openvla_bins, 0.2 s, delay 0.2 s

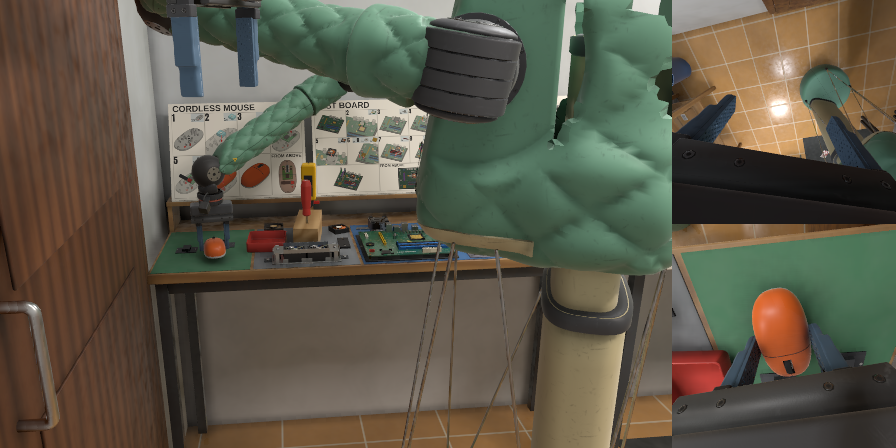R -337 59 1658, 1 95 30, -97 8 -22, 58. L -120 -152 634, 1 95 30, 32 -29 90, 110. Base. Camera 581, -1 -95 -30

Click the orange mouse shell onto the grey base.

128 134 130 128 128 128 94 128 128 128 128 128 128 255 128 128 128
